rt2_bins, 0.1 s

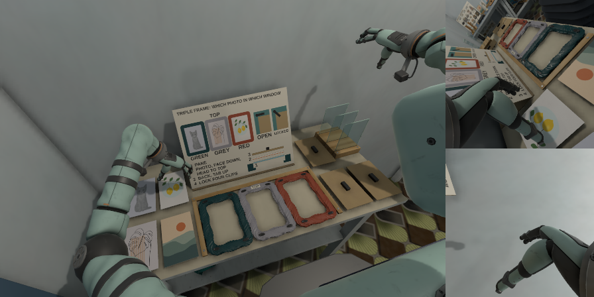R 585 -391 387, 65 -25 -72, 75 32 57, 81, tips 13 -10 103, 18 89 104, 3 90 105. L 543 278 106, 6 24 -97, 0 97 24, 81, tips 13 10 103, 18 -89 104, 3 -90 105. Base. Camera 82 198 659, 69 -14 -71, -27 -96 -7

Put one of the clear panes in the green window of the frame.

0 118 127 104 142 152 121 0 128 128 128 128 128 128 128 128 128 128 128 128 128 128 128 0 128 128 128 128 128 128 128 128 128 128 128 128
